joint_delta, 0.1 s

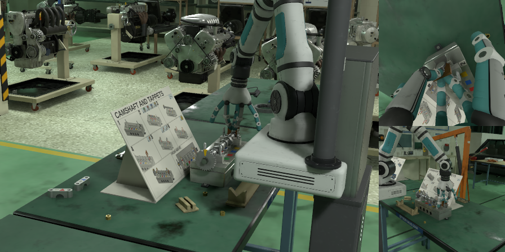R joints 50 14 125 6 41 -151, 341 -311 129, 6 4 -100, -11 99 4, 2, tips 0 -9 146, 89 -29 145, 6 7 147, -6 6 147, -89 -29 145. Torso joints 658. Base. Camera -236 1451 674, 38 -88 -29, -92 -40 3

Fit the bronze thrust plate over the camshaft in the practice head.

R500506502501492499498t498513492i500500500m493490493r508488491l500500500 B500500500
